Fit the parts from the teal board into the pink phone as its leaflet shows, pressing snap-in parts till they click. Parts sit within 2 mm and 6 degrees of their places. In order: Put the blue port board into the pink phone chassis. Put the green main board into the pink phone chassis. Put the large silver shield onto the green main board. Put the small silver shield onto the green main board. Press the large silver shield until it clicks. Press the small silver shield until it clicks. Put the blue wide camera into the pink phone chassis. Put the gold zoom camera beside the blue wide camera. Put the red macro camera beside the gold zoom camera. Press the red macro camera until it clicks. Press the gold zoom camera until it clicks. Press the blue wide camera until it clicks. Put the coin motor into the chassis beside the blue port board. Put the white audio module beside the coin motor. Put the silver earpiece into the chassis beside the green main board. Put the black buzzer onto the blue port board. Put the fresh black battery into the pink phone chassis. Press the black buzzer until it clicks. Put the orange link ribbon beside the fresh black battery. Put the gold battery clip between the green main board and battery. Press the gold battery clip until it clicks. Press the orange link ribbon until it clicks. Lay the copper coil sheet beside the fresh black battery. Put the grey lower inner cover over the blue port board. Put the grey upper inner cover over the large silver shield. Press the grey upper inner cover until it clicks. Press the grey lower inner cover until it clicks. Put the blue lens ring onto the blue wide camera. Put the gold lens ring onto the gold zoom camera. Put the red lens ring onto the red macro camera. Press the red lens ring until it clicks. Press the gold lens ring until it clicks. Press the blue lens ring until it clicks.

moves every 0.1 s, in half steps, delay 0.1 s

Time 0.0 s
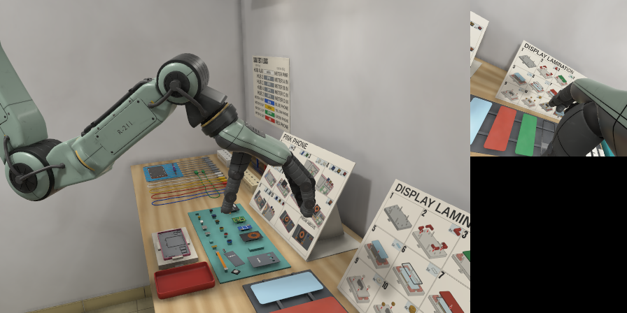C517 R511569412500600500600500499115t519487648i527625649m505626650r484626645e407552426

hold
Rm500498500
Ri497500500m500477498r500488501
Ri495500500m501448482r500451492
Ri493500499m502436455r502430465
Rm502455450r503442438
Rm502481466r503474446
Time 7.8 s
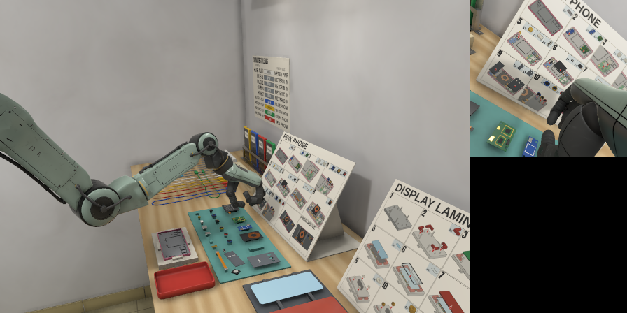C517 R504628536502600500598498522003t522540628i524572631m508552590r487548580e410590471

R502534499
R502540499
R502540499501498497500
R502534499
R499526498500500500500
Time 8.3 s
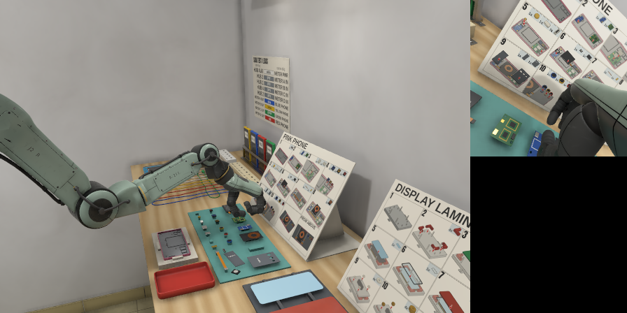C517 R504637536503600500597497522003t522540628i524572631m508552590r487548580e409591470

R499518498
R500510500
hold
hold
hold
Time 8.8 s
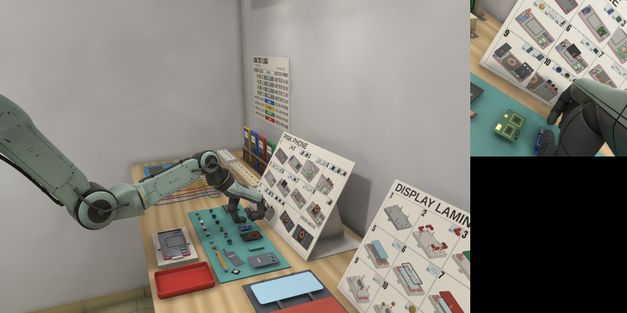C517 R504641536503600500597497522003t522540628i524572631m508552590r487548580e408591469

R500508500
R500516500
R500516500
R500512500
R500508500
hold
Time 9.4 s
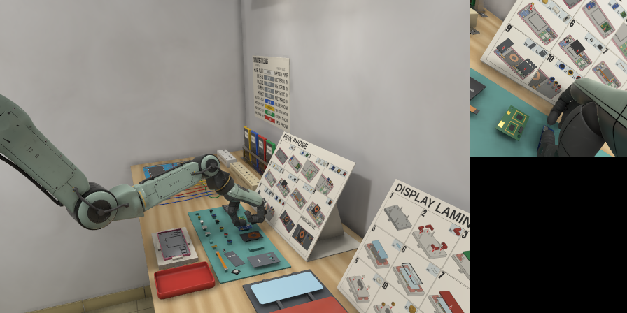C517 R504645536503600500597497522003t522540628i524572631m508552590r487548580e408591469

hold
Rt500503500i500498500
Rt500506500i500495500
Rt500506500i500495500
Ri501495500
Rt500503500i501495500
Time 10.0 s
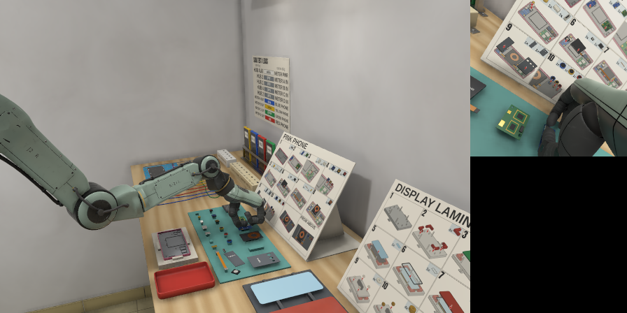C517 R504645536503600500597497522000t522545629i524568631m508552590r487548580e408591469

Rt500500499i500498498m500500499r500500499
Rt501502498i501496497m500500496r500500497
Rr500500496
Rt501504498i501496498m500500496r500500496
R500494500m500500496r500500496
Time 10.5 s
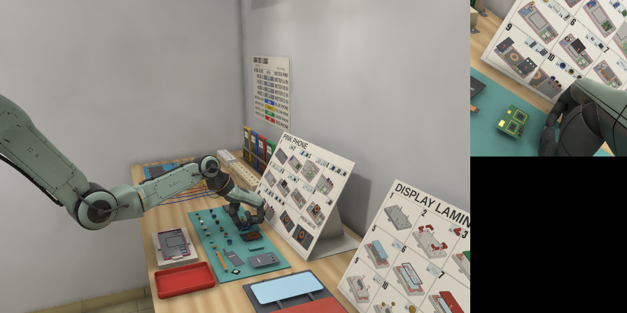C517 R504645536503600500597497522000t523545629i525567631m508552587r487548577e408591469

R500490500m500500496r500500497
R500484500m500500496r500500497
R500482500m500500496r500501497
R500488500
Rm500501498r500501498
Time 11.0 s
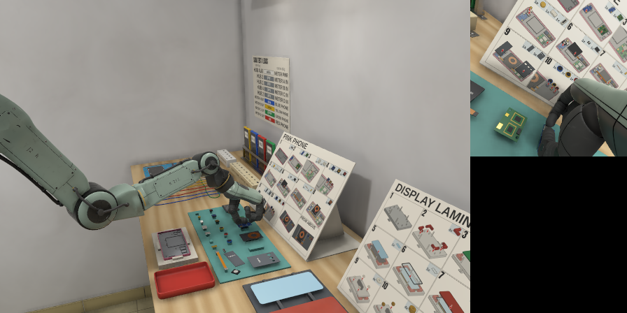C517 R504642536503600500597497522000t523545629i525567631m508553580r487549572e408591469

hold
Rm500501499r500502499
R499498498
R492490498
R482482497
R463480497
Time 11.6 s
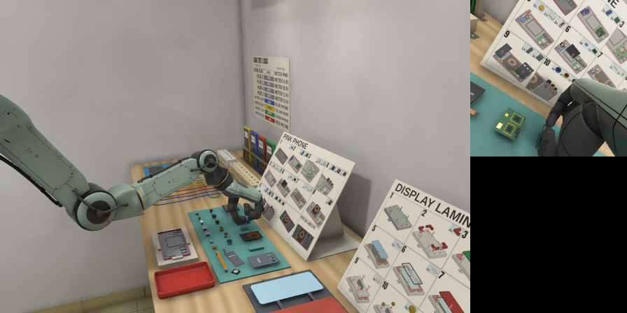C517 R503640536503600500597497522000t523545629i525567631m508554578r487551570e408591469

R446484495
R430490493
R418492491
R409498489
R405500489
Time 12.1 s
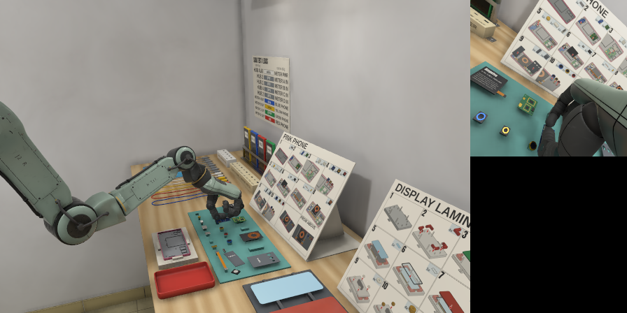C517 R485637534503600501597497522000t523545629i525567631m508554578r487551570e397597463

R405502489501502502500
R405502489
R407502488
R410504491
R418506491
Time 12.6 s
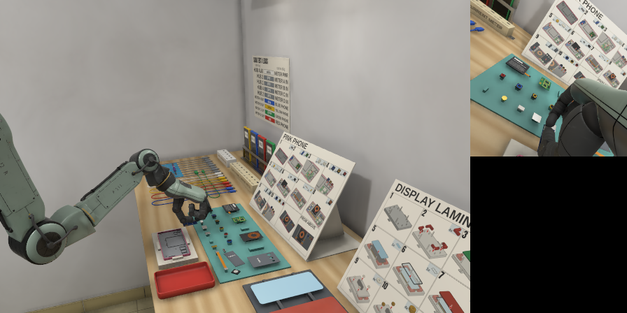C517 R459637531503600501598496521000t523545629i525567631m508554578r487551570e381603453

R429508491
R443512494499500503500
R456516496
R473518498
R487518498
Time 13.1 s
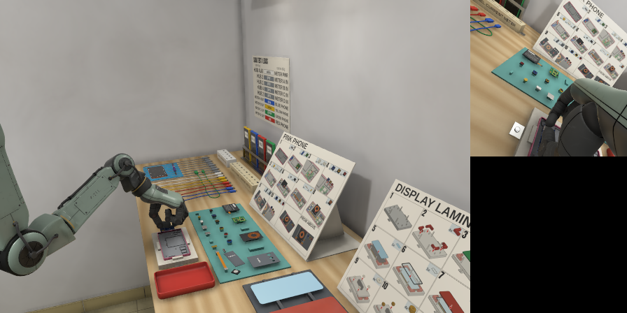C517 R442640529503600501598497521000t523545629i525567631m508554578r487551570e373605444

R496512500
hold
hold
hold
R502502499498502501500
R503508498
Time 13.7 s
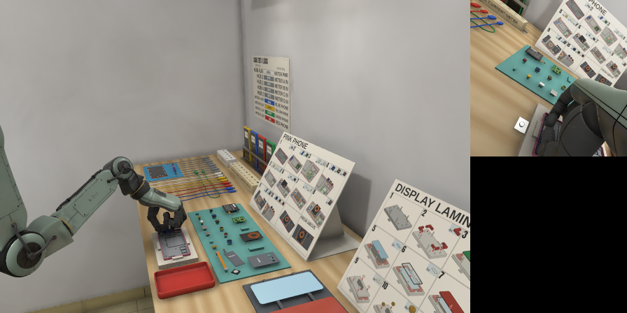C517 R441642529502600501598498521000t523545629i525567631m508554578r487551570e372605443

R503512498
R501512497500502500500
hold
R498502501
hold
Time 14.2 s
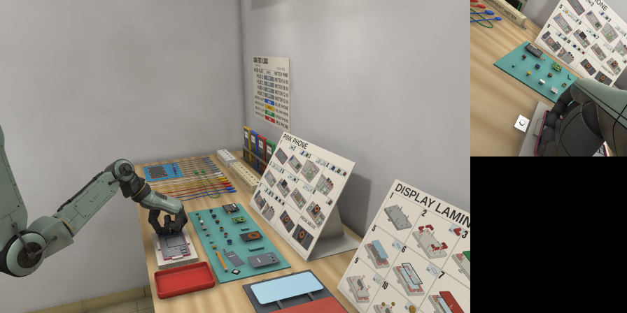C517 R442644529502600500598498520000t523545629i525567631m508554578r487551570e373605444

hold
Ri500497499
Rt500501500i500499500
Rt500499500i500501500
hold
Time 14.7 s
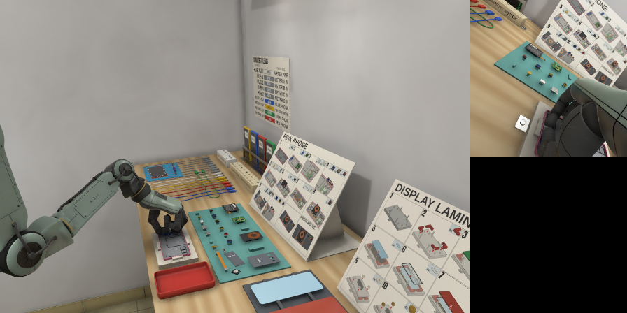C517 R442644529502600500598498520000t523545629i525567631m508554578r487551570e373605444

Rt500498500i500502500
Ri500503500m500499505r500498504
Rm500499508r500498507
R500496500m500499508r500498507
R500490500m500500506r500499505
